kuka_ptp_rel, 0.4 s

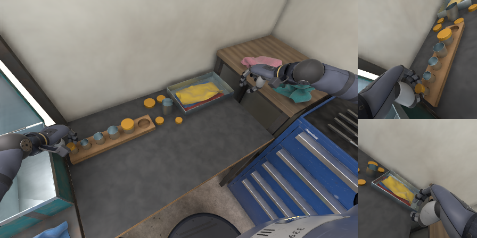R joints 75 67 -73 119 52 -59 48, 559 -252 214, 21 4 -98, 96 19 21, 23, tips 15 28 125, 24 66 126, 6 65 125, -10 40 66, -21 39 60. L joints 58 73 -71 84 92 -40 -20, 571 453 72, 4 3 -100, -92 40 -3, 20, tips 15 -29 124, 24 -64 125, 5 -64 126, -10 -42 56, -22 -41 51. Torso joints 687. Base. Camera 170 213 665, 55 -26 -80, -33 -94 8

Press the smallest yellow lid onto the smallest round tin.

R: PTP_REL {A1 -0.12, A2 0.03, A3 -0.05, A4 0.02, A5 -0.14, A6 0.12, A7 0.07}
R: GRIP(22.7)
L: PTP_REL {A1 1.05, A2 -0.27, A3 -2.74, A4 -0.66, A5 0.89, A6 1.69, A7 -0.62}
L: GRIP(5.2)
SET_torso({t1 1.0})
